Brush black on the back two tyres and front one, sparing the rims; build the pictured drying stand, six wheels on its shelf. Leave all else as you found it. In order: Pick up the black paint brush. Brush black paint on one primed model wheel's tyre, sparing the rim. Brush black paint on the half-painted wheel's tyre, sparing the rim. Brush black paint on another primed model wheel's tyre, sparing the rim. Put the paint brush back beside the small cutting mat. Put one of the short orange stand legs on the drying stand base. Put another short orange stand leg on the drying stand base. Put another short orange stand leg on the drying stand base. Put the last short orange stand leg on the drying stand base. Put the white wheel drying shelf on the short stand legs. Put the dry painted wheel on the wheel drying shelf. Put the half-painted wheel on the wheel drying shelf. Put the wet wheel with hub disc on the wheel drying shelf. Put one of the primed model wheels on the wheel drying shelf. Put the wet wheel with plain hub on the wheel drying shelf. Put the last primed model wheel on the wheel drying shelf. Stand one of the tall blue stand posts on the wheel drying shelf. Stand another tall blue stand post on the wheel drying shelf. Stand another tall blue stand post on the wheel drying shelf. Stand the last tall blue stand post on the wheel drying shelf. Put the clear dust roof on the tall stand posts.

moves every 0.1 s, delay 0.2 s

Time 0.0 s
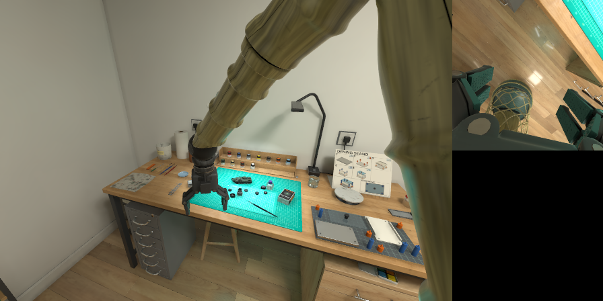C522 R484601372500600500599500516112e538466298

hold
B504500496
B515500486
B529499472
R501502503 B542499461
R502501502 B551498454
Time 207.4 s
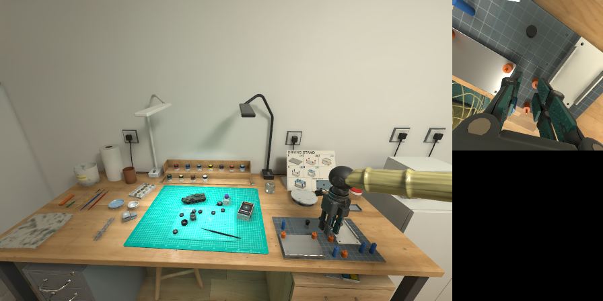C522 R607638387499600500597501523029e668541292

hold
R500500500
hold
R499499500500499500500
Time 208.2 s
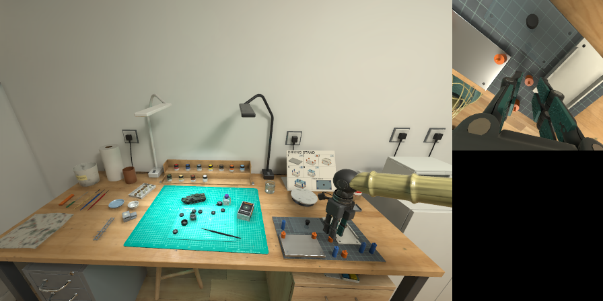C522 R610640386500600499592500538029e670544289

R497499501500471501500
R496499501500471501500
R496499501500472500500e501504501
R497499501500472500500e501505501
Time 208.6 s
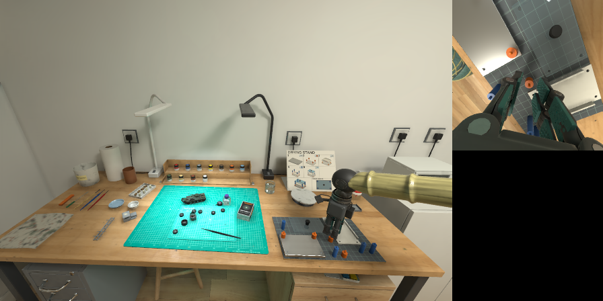C522 R609640387500600500570500572029e670545290

R497500501500471501500
R497499500500472501500
R497499500500478500500
R498499500500484500500
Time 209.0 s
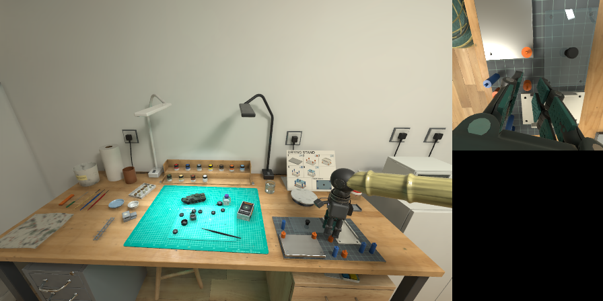C522 R608639387500600500532500595029e670547291

R499499500500491500500
R499499500
hold
hold
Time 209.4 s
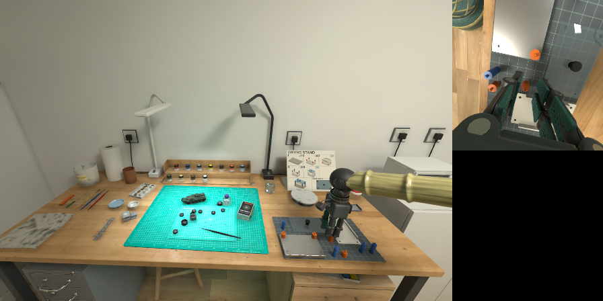C522 R607639387500600500512500599029e670546291

R499510500
R499520499
R499523500e500507505
R499520500
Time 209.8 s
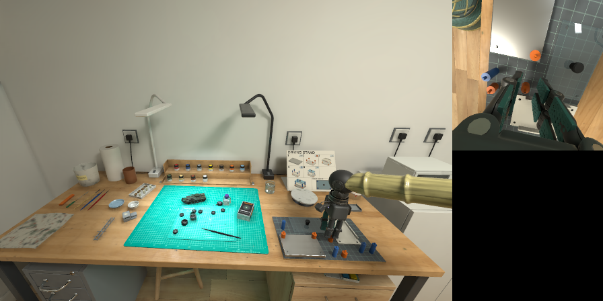C522 R607642387500600500512500599029e670546292

R499511499
hold
hold
R500499500
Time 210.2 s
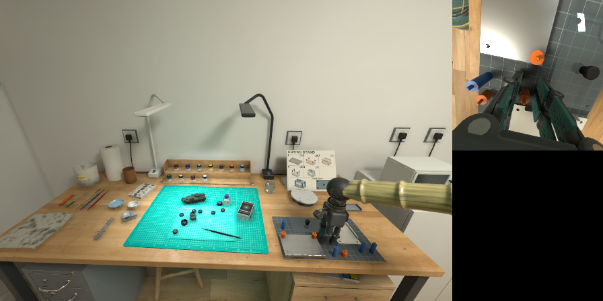C522 R607649387500600500513500599029e669548294

R500500500500500500472
hold
hold
hold
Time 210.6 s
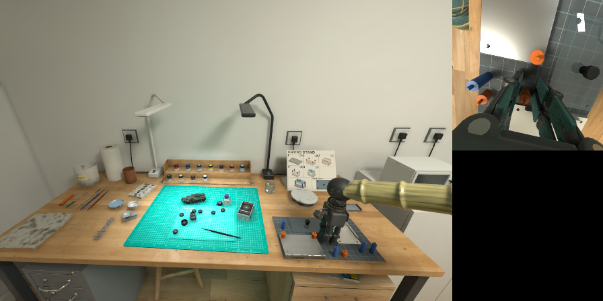C522 R607649387500600500513500599027e669548294

R499497500
R499488500
R499477500
R497468498
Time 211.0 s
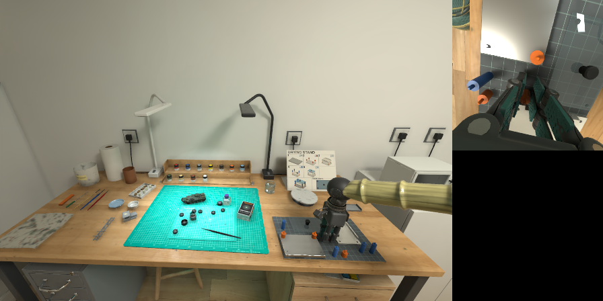C522 R607648387500600500513500599017e669548294

R492466495e504496490
R480482486
R470502478
R465512476
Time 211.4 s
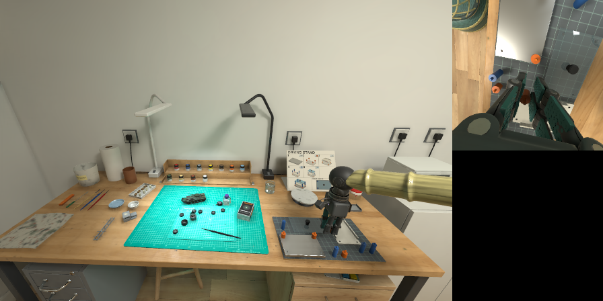C522 R604636386500600500513500599017e670547290

R466514476e496496507
R472513479500500501500
R480511485
R489505493
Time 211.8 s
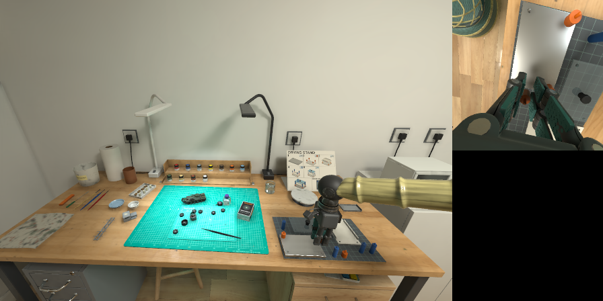C522 R590641375501600500512500599017e669543293

hold
hold
hold
R503501498
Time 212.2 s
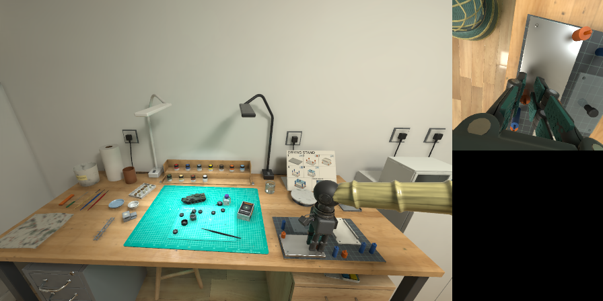C522 R586643372500600500512500599017e667542295

R506502496
R506503496
R505503498
R502502499
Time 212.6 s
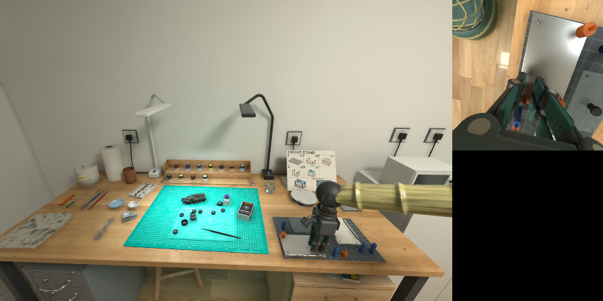C522 R588643372500600500512500599017e669544293

R500502499
R500504500
R500505500
R499504500
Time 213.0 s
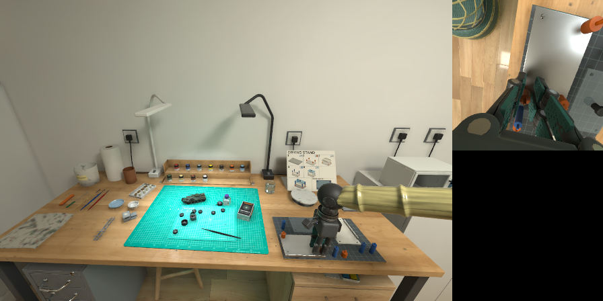C522 R589645371500600500512500599017e669545292

R499504500
hold
R500501500
hold
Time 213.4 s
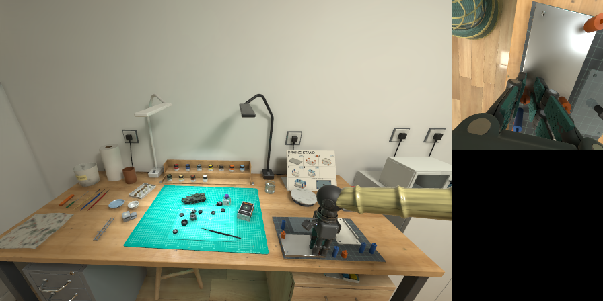C522 R589647371500600500512500599017e669545293

hold
R500501500500500500512
hold
hold
hold
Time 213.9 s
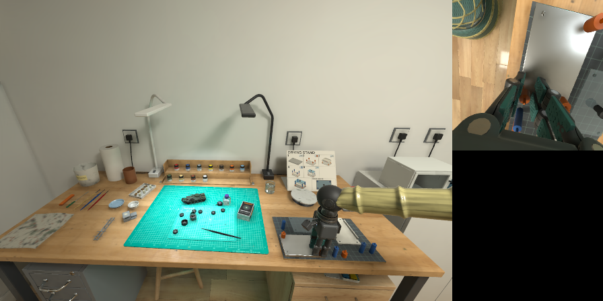C522 R589647371500600500512500599028e669545293

hold
hold
R501487499e504503493
R506474499500499500500e508505485
R523474499500497500500e516519474
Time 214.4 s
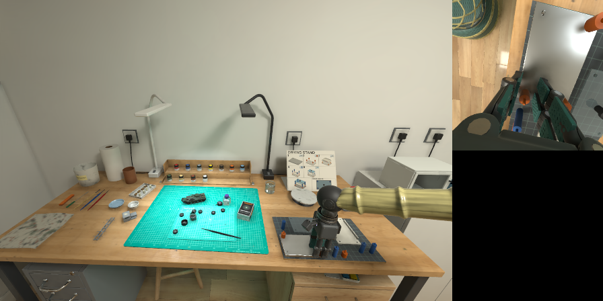C522 R589646371500600500512500599029e669545293

R539482498500496500500e523538464
R542490498500496500500e522547465
R537494498499496500500e517551472
R531497498499497499500e512558479
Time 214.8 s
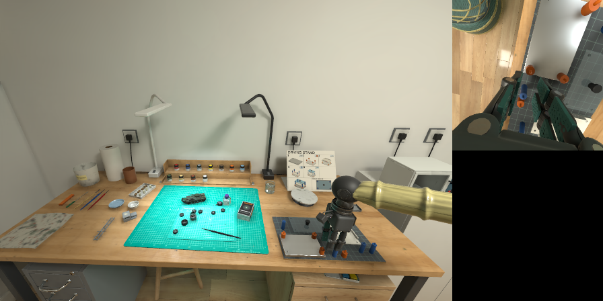C522 R601637370499600501508499600029e676555281

R521506498500497498500e506550487
R512514499e502530493
R505511499e501513498
R501503499499500499500
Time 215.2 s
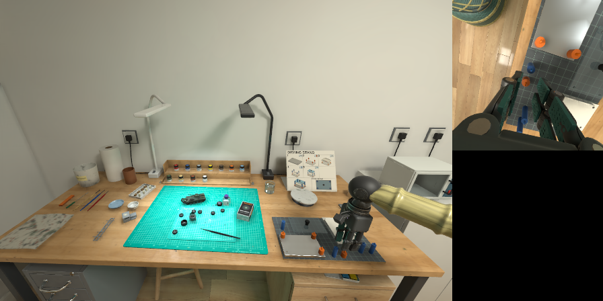C522 R612638370499600501504499600029e681580271

R499500499
hold
R499502500
R500509500
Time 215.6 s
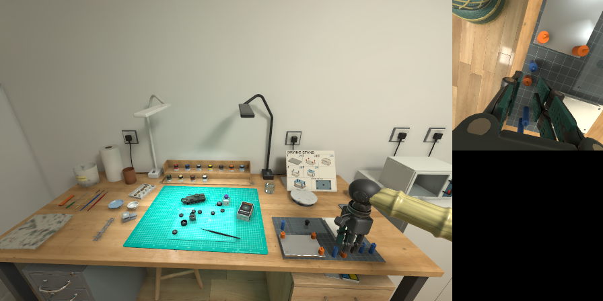C522 R614640370500600500504500600029e681582271

R502517499
R501519499
R499516500
R498508500
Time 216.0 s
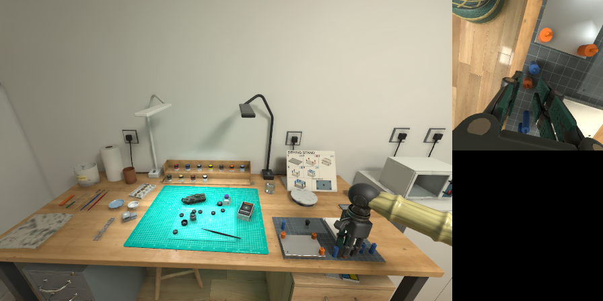C522 R615645370500600500504500600029e682584270

R498502499
hold
hold
R500500501500500500471
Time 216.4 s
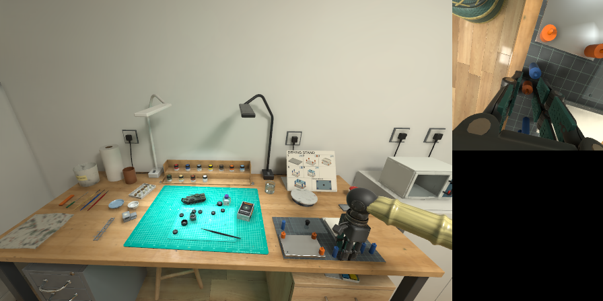C522 R614648369500600500504500600029e682583271

hold
hold
R499499499
R499497499
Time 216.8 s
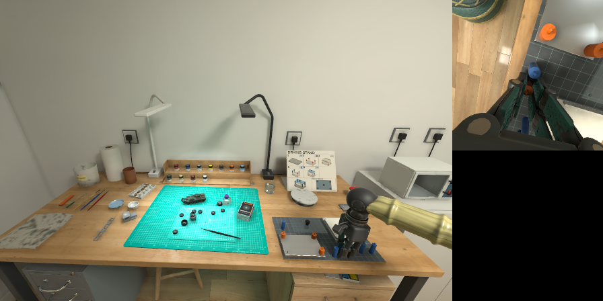C522 R614649370500600500504500600014e682583271

R499485500
R498472500
R491464500
R482465501
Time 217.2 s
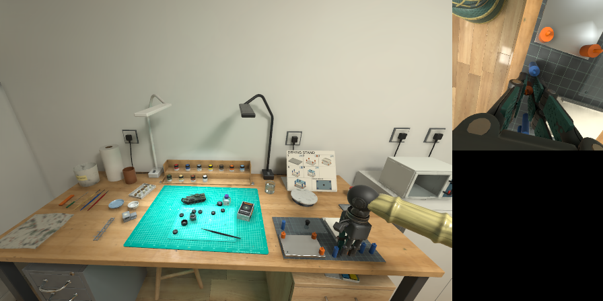C522 R614644370500600500504500600014e682584270

R465479502e493462522
R451497502e487463532
R436506502
R427508503
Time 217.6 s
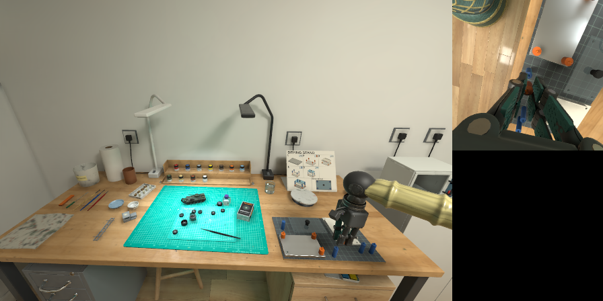C522 R607633370500600500504500600014e681571275

R430509503
R440507501501500501500e469463544
R446505501e469473540
R450508502e466475540
